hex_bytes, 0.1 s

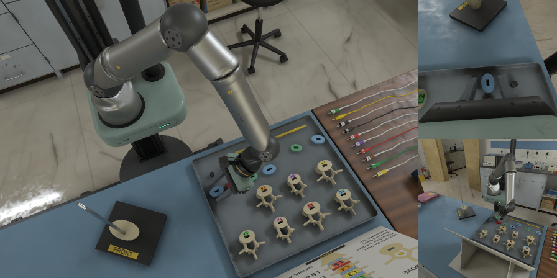R -39 882 306, -61 76 -25, -38 0 93, 46. Base. Camera 904, -6 87 48, 100 7 0

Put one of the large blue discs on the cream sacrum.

800800800800800800F19800800800
